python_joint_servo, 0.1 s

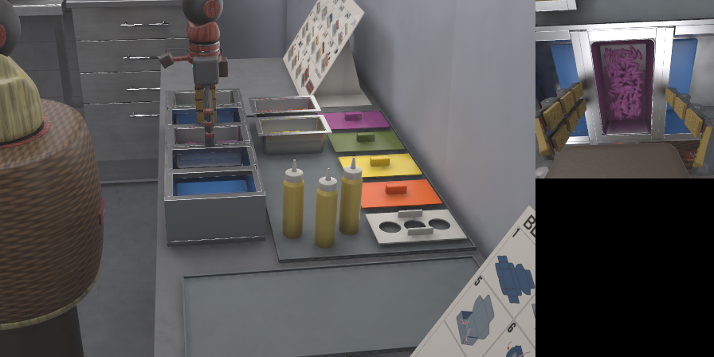R joints -27 4 44 107 -1 24 25, 415 196 112, 1 0 -100, 5 -100 0, 118. Torso joints 355. Base. Camera 424 -1225 749, 8 88 -47, 100 -8 1
arm.servo_j([-0.473, 0.076, 0.761, 1.866, -0.011, 0.425, 0.438])
arm.gripper.move(0.118)
torso.move(0.355)
base.move(0.000, 0.000, 0.000)

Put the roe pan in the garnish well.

arm.servo_j([-0.474, 0.075, 0.761, 1.867, -0.013, 0.424, 0.440])
arm.gripper.move(0.120)
